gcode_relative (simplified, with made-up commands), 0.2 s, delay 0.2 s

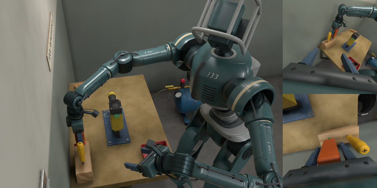R 629 -178 164, -1 0 -100, 23 97 0, 64. L 519 187 333, 35 -80 -49, -92 -40 1, 76. Base. Camera 808 826 1147, -35 -71 -61, -89 45 -1

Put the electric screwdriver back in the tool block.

T1 G91 G1 X0.3 Y0.2 Z26.3
